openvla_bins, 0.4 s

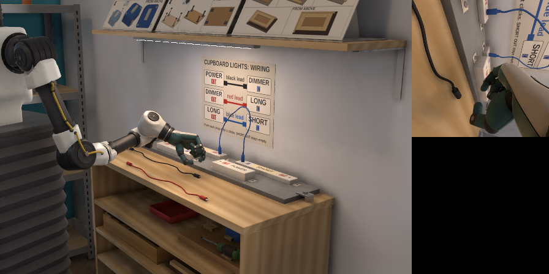R -29 94 1793, 47 79 -40, 79 -18 58, 12, tips 17 28 107, 17 66 108, 6 43 75, -10 40 66, -22 39 60. Base. Camera 568, 0 -97 -24

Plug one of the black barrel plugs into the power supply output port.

128 129 128 127 127 127 33 128 128 128 128 128 128 128 128 128 128 128 128 128 128 128 128 128 128
